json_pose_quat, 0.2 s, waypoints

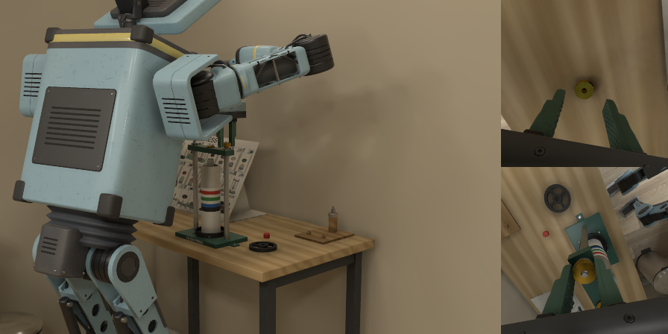R 347 -116 310, 0 0 -100, -89 45 0, 27. L 484 256 57, 0 0 -100, 71 -70 0, 49. Base. Camera -1302 -1256 570, 83 53 -16, 54 -84 0
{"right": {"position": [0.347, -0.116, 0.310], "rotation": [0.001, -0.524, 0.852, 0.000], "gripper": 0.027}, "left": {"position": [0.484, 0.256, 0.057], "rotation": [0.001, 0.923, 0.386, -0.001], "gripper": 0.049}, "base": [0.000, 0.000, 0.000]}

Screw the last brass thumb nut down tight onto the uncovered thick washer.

{"right": {"position": [0.348, -0.115, 0.310], "rotation": [0.001, -0.305, 0.952, 0.000], "gripper": 0.017}}
